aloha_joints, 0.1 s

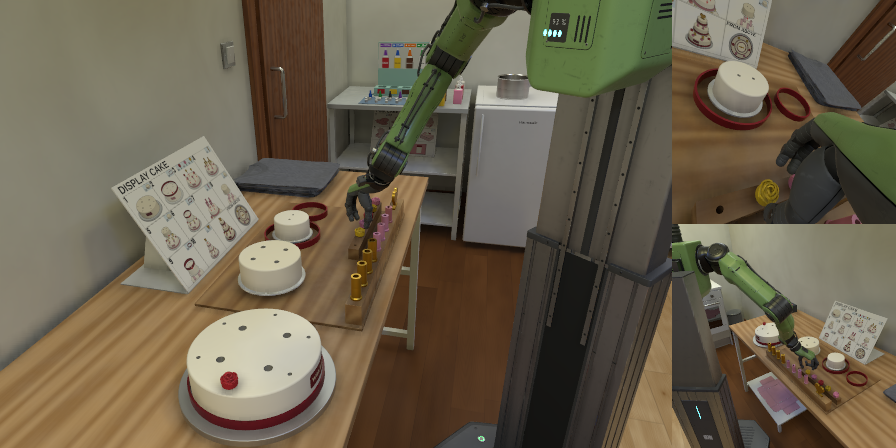R joints -50 48 95 -59 129, 100 -527 87, 0 0 -100, -8 -100 0, 43, tips 15 18 124, 24 76 126, 6 75 125, -10 40 66. Torso joints 930. Base. Camera 856 431 676, -52 -73 -44, -81 59 -3
[-0.880, 0.830, 1.665, -1.036, 2.244, 0.44, 0.015, 0.018, 0.124, 0.024, 0.076, 0.126, 0.006, 0.075, 0.125, -0.010, 0.040, 0.066, 0.930, 0.000, 0.000, 0.000]

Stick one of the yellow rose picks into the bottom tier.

[-0.843, 0.801, 1.628, -1.041, 2.233, 0.39, 0.015, 0.022, 0.124, 0.024, 0.071, 0.125, 0.006, 0.071, 0.125, -0.010, 0.040, 0.066, 0.930, 0.000, 0.000, 0.000]
